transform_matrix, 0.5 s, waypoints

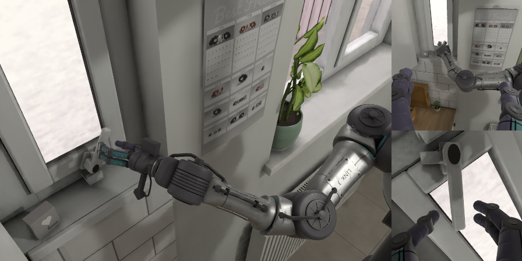R 458 -464 1531, 31 -95 -4, 84 25 48, 34, tips 0 -23 96, 8 22 97, -8 22 97. L 251 104 1640, 19 -98 -7, -98 -18 -6, 83, tips 0 50 96, 8 -49 97, -8 -49 97. Camera 627 -32 1988, -48 -55 -69, -75 66 0
right matrix: 0.448 0.839 0.310 0.458 0.187 0.251 -0.950 -0.464 -0.875 0.483 -0.044 1.531; gripper: 0.034; thumb: 0.000 -0.023 0.096; index: 0.008 0.022 0.097; middle: -0.008 0.022 0.097
left matrix: -0.047 -0.981 0.186 0.251 -0.080 -0.182 -0.980 0.104 0.996 -0.061 -0.070 1.640; gripper: 0.083; thumb: 0.000 0.050 0.096; index: 0.008 -0.049 0.097; middle: -0.008 -0.049 0.097

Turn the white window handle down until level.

right matrix: 0.450 0.833 0.321 0.464 0.195 0.259 -0.946 -0.481 -0.871 0.488 -0.047 1.530; gripper: 0.017; thumb: 0.000 -0.014 0.096; index: 0.008 0.013 0.097; middle: -0.008 0.013 0.097
left matrix: -0.048 -0.981 0.186 0.250 -0.080 -0.182 -0.980 0.105 0.996 -0.062 -0.070 1.641
